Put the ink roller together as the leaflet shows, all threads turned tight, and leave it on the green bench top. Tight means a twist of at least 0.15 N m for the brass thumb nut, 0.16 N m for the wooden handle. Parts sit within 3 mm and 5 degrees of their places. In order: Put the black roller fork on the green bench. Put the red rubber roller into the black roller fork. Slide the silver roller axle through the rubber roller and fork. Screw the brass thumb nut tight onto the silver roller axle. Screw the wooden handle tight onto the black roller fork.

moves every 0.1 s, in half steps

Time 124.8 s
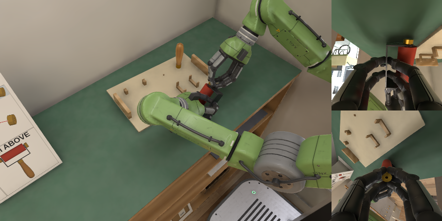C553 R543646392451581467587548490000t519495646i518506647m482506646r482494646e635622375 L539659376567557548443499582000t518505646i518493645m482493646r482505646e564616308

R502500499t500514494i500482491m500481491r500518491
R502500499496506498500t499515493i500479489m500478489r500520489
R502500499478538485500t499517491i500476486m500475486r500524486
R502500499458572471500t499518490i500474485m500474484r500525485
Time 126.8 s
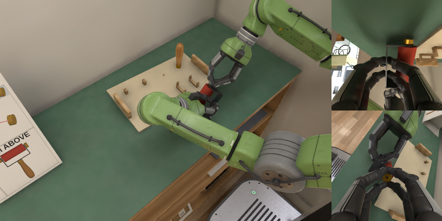C553 R543646392451581467417469546000t519496646i518505646m482505647r482496645e639609373 L539659376567557548443499582000t518505646i518493645m482493646r482505646e564616308

R502498499445592465500
R502498499446592462500
R502500499446592462500
R502500499449586467500
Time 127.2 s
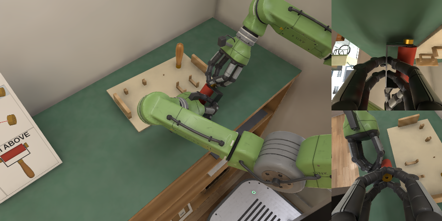C553 R543646392451581468464515592000t519496646i518505646m482505647r482496645e639605373 L539659376567557548443499582000t518505646i518493645m482493646r482505646e564616308

R502500499467554480500
R502498499489520493500m500465476
Rt499516490i500476485m500475484r500523486
Rt499501497i500494496m500494495r500505496
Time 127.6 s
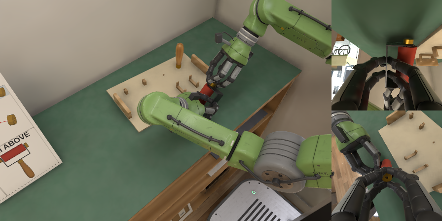C553 R543646392451581468481526595000t519496646i518505646m482505647r482495646e640603372 L539659376567558547443499582000t518505646i518493645m482493646r482505646e564616308

Rt500490500i500508500m500509499r500491500
Rt500490501i500510501m500510500r500489501
Rt500492501
Ri500506501
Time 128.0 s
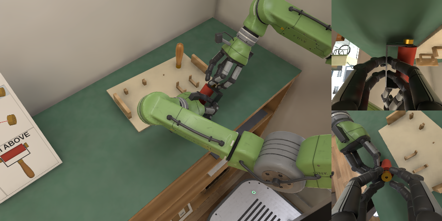C553 R543646392451581468480526595013t518485647i518514646m482514646r482486646e640603372 L539659376567557548443499582000t518505646i518493645m482493646r482505646e564616308

hold
Ri500501500
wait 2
R502498499511482507500
R503496501523458516500
